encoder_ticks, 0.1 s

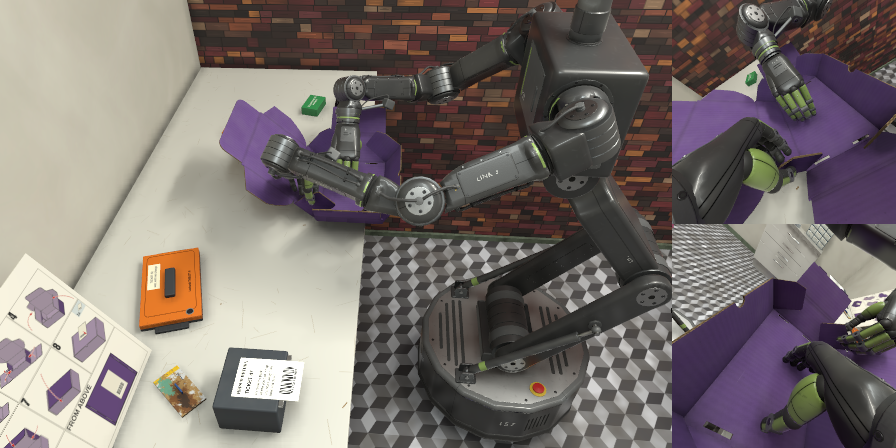R joints 44 20 -41 82 72 -83 -54, 488 -50 816, 1 1 -100, -3 100 1, 89, tips 16 -5 124, 21 98 126, 4 100 124, -12 99 122, -28 99 105. L joints 64 15 -39 49 79 -93 -64, 567 109 877, -14 0 -99, -3 100 0, 14, tips 15 -31 125, 21 -63 126, 4 -59 125, -12 -62 122, -28 -63 109. Torso joints 394. Base. Camera 379 1098 1711, 10 -73 -68, -99 -11 -2
2552,2270,1583,2976,2863,1105,1435,89,16,-5,124,21,98,126,4,100,124,-12,99,122,-28,99,105,2771,2216,1603,2608,2944,985,1324,14,15,-31,125,21,-63,126,4,-59,125,-12,-62,122,-28,-63,109,394,0,0,2048

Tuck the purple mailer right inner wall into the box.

2544,2270,1579,2963,2860,1110,1422,88,15,-4,125,21,98,126,4,100,125,-12,99,122,-27,99,105,2773,2212,1602,2603,2943,986,1324,7,15,-35,125,21,-59,126,4,-58,125,-12,-57,122,-27,-59,109,394,0,0,2048
